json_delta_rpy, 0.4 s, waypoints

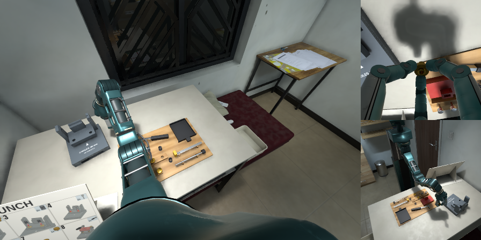R 643 62 111, -4 -1 -100, -71 -70 3, 18, tips 0 -17 153, 16 9 153, -15 9 152. Base. Head -26 50. Camera 99 -34 677, 57 -29 -77, -44 -90 0

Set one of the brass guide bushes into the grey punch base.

{"arm": {"position": {"x": 21.4, "y": 83.9, "z": 5.6}, "rotation": {"roll": 0.5, "pitch": -0.6, "yaw": 3.1}, "grip": 0.03, "thumb": {"thumb_x": 1.0, "thumb_y": 10.0, "thumb_z": -4.5}, "index": {"index_x": -15.0, "index_y": -10.0, "index_z": -8.0}, "middle": {"middle_x": 12.0, "middle_y": -3.0, "middle_z": -5.0}}}
